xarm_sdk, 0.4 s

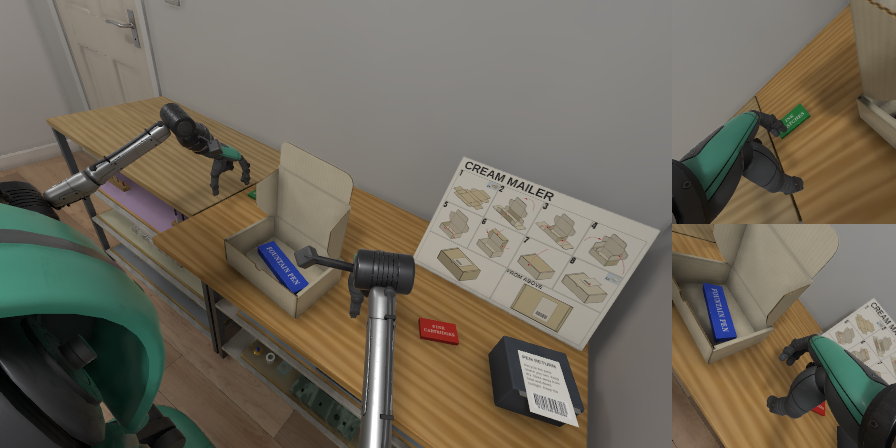R 467 -209 883, 5 2 -100, 89 46 5, 58, tips 15 10 124, 24 83 125, 6 83 125, -10 40 66, -21 39 60. L 550 261 861, 0 0 -100, -100 4 0, 77, tips 15 -2 125, 24 -94 126, 6 -95 125, -10 -40 65, -21 -39 58. Base. Camera 96 -361 1354, 67 41 -62, 60 -79 14
right.set_servo_cartesian([467.2, -209.1, 883.1, 176.9, 0.5, 117.2])
right.set_gripper_position(516)
right.move_thumb(15.3, 9.9, 123.9)
right.move_index(23.7, 83.1, 125.4)
right.move_middle(6.4, 83.3, 125.2)
right.move_ring(-9.5, 39.9, 65.6)
right.move_little(-21.0, 38.6, 60.0)
left.set_servo_cartesian([550.5, 261.3, 860.5, -179.8, 0.0, -92.1])
left.set_gripper_position(683)
left.move_thumb(14.8, -2.3, 125.0)
left.move_index(23.7, -94.0, 126.1)
left.move_middle(6.0, -94.8, 125.3)
left.move_ring(-9.8, -40.3, 64.7)
left.move_little(-21.1, -39.0, 58.2)
base.move(0.0, 0.0, 0.0)

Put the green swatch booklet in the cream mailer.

right.set_servo_cartesian([467.3, -209.2, 882.9, 176.9, 0.5, 117.2])
right.set_gripper_position(520)
right.move_thumb(15.3, 9.8, 123.9)
right.move_index(23.7, 83.3, 125.4)
right.move_middle(6.4, 83.4, 125.1)
right.move_ring(-9.6, 39.9, 65.6)
right.move_little(-20.8, 38.6, 60.1)
left.set_servo_cartesian([640.4, 255.6, 841.7, -180.6, 0.1, -87.5])
left.set_gripper_position(718)
left.move_thumb(14.1, 1.7, 124.5)
left.move_index(23.7, -94.5, 125.5)
left.move_middle(6.0, -94.9, 125.3)
left.move_ring(-9.6, -40.3, 66.4)
left.move_little(-20.6, -39.0, 59.3)
base.move(-0.1, 0.0, 0.0)
